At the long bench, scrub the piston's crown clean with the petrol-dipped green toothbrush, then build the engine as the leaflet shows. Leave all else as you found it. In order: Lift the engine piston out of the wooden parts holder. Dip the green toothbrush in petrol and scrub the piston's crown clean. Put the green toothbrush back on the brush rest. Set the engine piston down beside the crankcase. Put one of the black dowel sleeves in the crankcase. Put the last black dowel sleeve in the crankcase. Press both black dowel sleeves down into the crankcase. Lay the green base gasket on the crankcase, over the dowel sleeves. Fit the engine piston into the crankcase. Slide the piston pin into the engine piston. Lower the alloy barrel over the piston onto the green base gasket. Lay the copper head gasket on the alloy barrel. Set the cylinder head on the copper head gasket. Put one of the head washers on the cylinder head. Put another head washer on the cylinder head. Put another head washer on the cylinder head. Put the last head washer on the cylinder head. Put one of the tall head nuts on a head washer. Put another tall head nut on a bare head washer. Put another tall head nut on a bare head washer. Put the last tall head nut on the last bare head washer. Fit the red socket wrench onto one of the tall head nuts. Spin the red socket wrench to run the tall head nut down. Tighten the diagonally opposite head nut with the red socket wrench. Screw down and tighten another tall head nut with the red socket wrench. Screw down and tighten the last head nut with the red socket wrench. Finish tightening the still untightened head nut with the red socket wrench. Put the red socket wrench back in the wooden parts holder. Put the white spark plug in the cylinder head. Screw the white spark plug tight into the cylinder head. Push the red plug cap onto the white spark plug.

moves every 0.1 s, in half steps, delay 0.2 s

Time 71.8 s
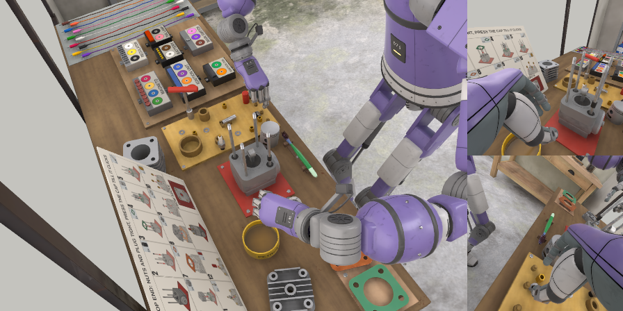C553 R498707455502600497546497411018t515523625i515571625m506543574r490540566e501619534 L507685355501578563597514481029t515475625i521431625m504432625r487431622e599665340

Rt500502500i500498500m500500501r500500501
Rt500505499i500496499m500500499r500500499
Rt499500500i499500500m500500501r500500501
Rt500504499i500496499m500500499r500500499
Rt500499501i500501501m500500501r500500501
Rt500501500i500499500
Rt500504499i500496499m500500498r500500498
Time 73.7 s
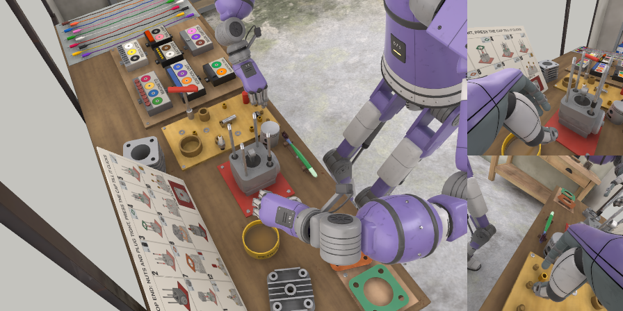C553 R498709455508600500542496409013t515527624i516566625m506543574r490540566e500620532 L507685355501578563597514481029t515475625i521431625m504432625r487431622e599665340

R500506500502502494500
R498506499502504494500
R498506499502504494500
R500506500502504494500
R500506500502502494500
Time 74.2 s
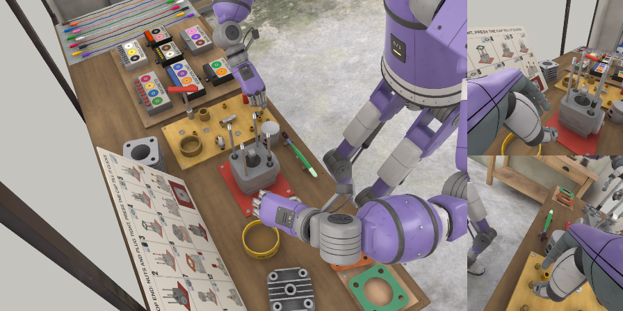C553 R498711455514599502539496408013t515527624i516566625m506543574r490540566e498621530 L507685355501578563597514481029t515475625i521431625m504432625r487431622e599665340

R499506502502502494500
R498506499502504494500
R498506499502504494500
R498506499502504494500
R500506500502504494500
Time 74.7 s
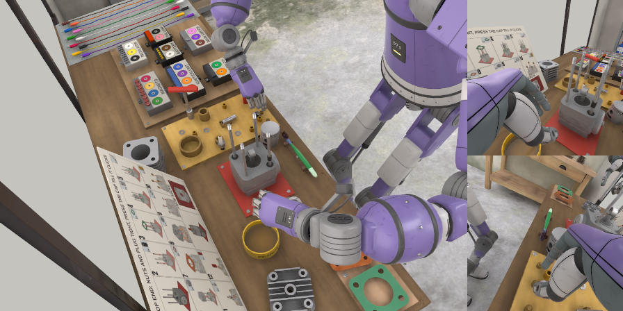C553 R498713455520598503536496407013t515527624i516566625m506543574r490540566e497622529 L507685355501578563597514481029t515475625i521431625m504432625r487431622e599665340

R500506500502502494500
R498506499502502494500
R498506499502504494500
R500504500502502494500
R500502500
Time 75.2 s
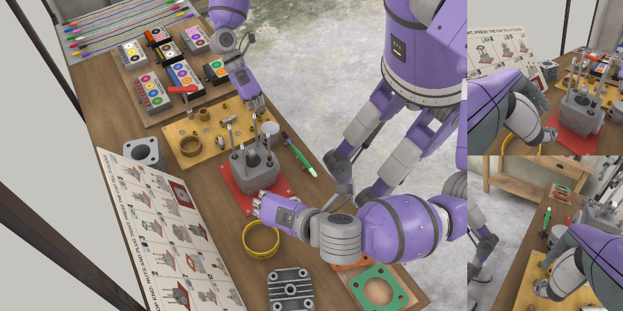C553 R498714455525597505533496406013t515527624i516566625m506543574r490540566e496624527 L507685355501578563597514481029t515475625i521431625m504432625r487431622e599665340

hold
hold
R502502501499500508500
R504504502495502517500
R507504503493502527500
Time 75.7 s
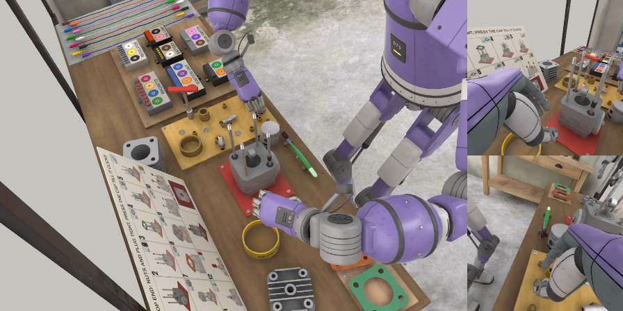C553 R498715455524597505533497406013t515527624i516566625m506543574r490540566e496624527 L507685355501578563597514481029t515475625i521431625m504432625r487431622e599665340

R509504504491500533500
R508506501489500537500e527498535
R508506501488502534500e528506531
R506508500492500525500e519506521
R504510500496500516500e510504513
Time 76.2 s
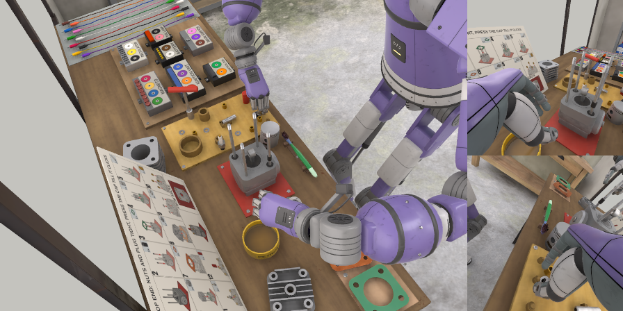C553 R499716455495600496532498405013t515527624i516566625m506543574r490540566e502623535 L507685355501578563597514481029t515475625i521431625m504432625r487431622e599665340

R502512501497500507500e504510502
R500514500e502510501
R496512498
R493508497500502500500
R491504496
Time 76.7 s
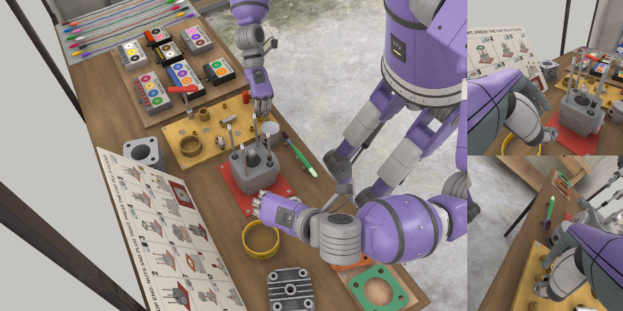C553 R499719455488599494533498406013t515527624i516566625m506543574r490540566e504625536 L507685355501578563597514481029t515475625i521431625m504432625r487431622e599665340

R491502496500502500500
R491500496500504500500
R491500496
R491500496500502500500
R491500496500502500500
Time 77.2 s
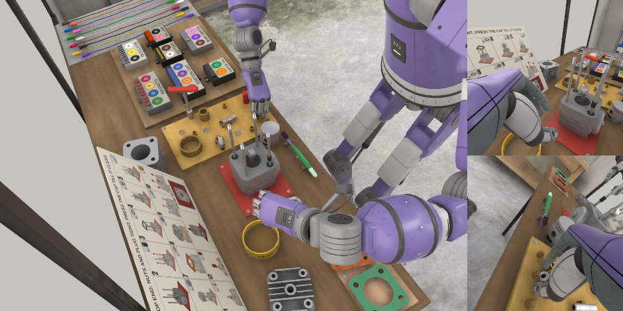C553 R496720454488599494530498405013t515527624i516566625m506543574r490540566e503626535 L507685355501578563597514481029t515475625i521431625m504432625r487431622e599665340

R491500496502504501500
R491500496
R494500498500502500500
hold
hold
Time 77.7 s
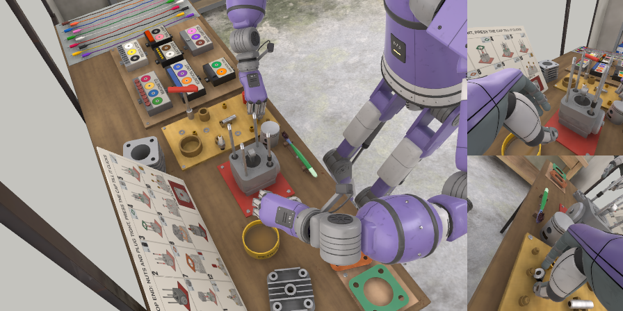C553 R494720453488599495528499404013t515527624i516566625m506543574r490540566e502626534 L507685355501578563597514481029t515475625i521431625m504432625r487431622e599665340

Rt500502500i499498500
Rt500505500i500496500
Ri500496500
Rt500504500i500495500
Rt500504500i500495500
Ri500495500
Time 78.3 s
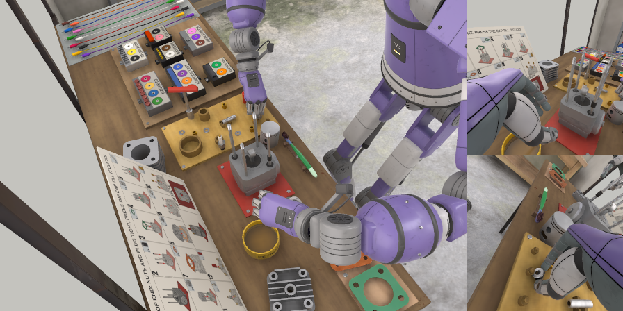C553 R494720453488599495528498404006t515531624i515562625m506543574r490540566e502626534 L507685355501578563597514481029t515475625i521431625m504432625r487431622e599665340

Rt500501500i500498500
Rt501505498i501495498m500500499r500500499
Rt501508497i501492497m500500497r500500497
hold
Rt500508498i501493498m500500497r500500497
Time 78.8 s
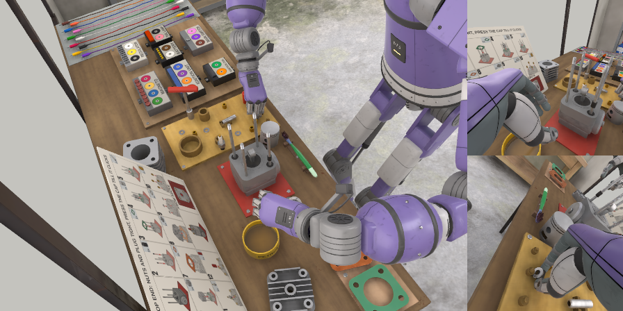C553 R494720453488599495528498404002t515533624i516559625m506543573r490540565e502626534 L507685355501578563597514481029t515475625i521431625m504432625r487431622e599665340

Rm500500497r500500497
Rm500500497r500500497
Rt501507498m500500497r500500497
hold
Rm500500497r500501497
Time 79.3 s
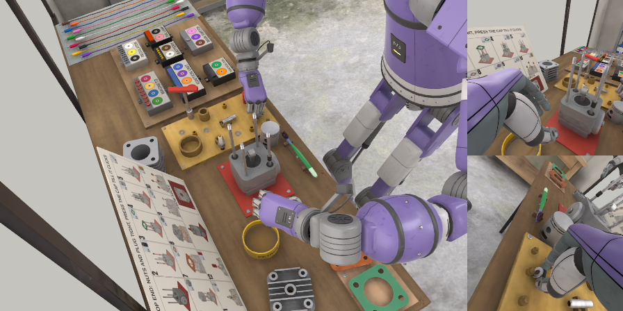C553 R494720453488599495528498404002t515534624i516559625m506544569r490540560e502626534 L507685355501578563597514481029t515475625i521431625m504432625r487431622e599665340

hold
R496500500
R491498501m500500497r500501498
R489498500
R489498500
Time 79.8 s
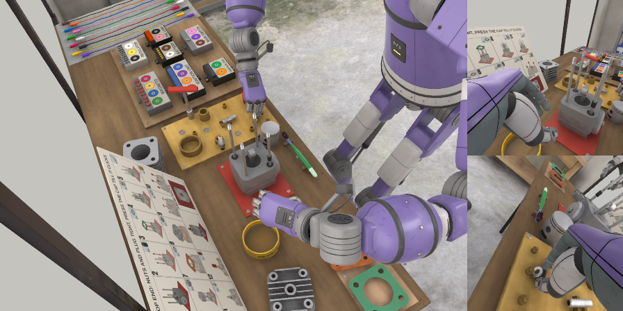C553 R493720453488599495528498404002t515534624i516559625m507544565r490542557e502626534 L507685355501578563597514481029t515475625i521431625m504432625r487431622e599665340

R488498502m500501499r500501499
R487496505
R485494505
R487494505
R492498503
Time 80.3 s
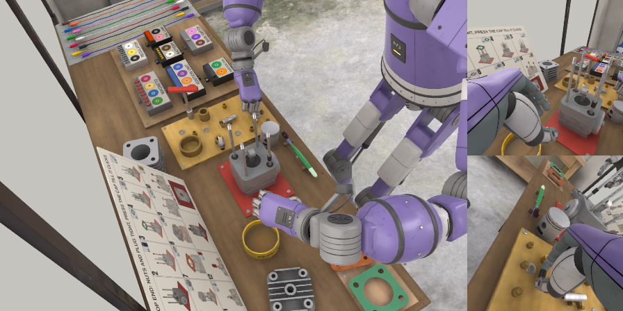C553 R490719453488599495528498404002t515534624i516559625m507545563r490543555e502625534 L507685355501578563597514481029t515475625i521431625m504432625r487431622e599665340

hold
hold
hold
R488500508
R474500515
R468500519
